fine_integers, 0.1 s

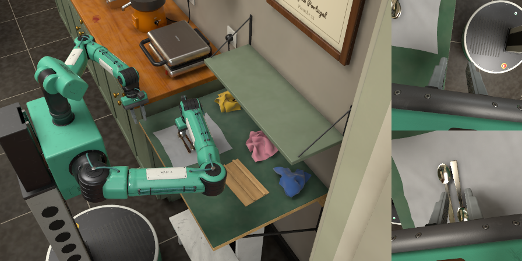R 537 22 58, 0 28 -96, 100 -2 0, 28. L 369 161 101, -2 -35 -94, -100 2 1, 33. Base. Camera 25 -1251 1504, 28 63 -72, 89 -45 -5
53717,2217,5801,-20919,-20498,-2930,2761,36923,16058,10138,19994,-20467,3522,3285,0,0,0

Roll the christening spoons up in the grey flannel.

52568,826,6618,-20254,-19852,-3964,3260,36929,16054,10137,19998,-20471,3518,3284,2,9,0
